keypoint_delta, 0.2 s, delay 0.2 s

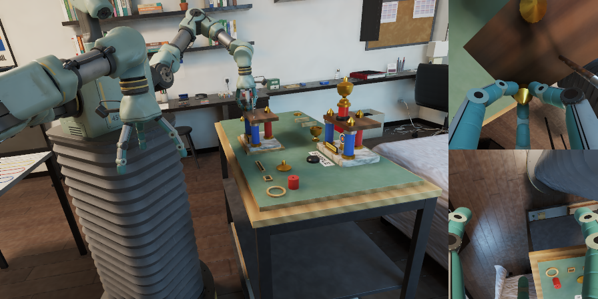R -205 230 593, 0 100 0, 54 0 84, 142, tips 0 -82 147, 71 41 147, -71 41 147. L 81 283 1214, 1 100 0, 1 0 -100, 19, tips 0 16 146, 14 -8 146, -18 -11 146. Base. Camera 463, -4 37 93, 99 10 0

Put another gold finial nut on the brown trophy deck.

R500500500500500500500500500 L499501498480499523516500478t499486492i480509488m523512487 B500500500
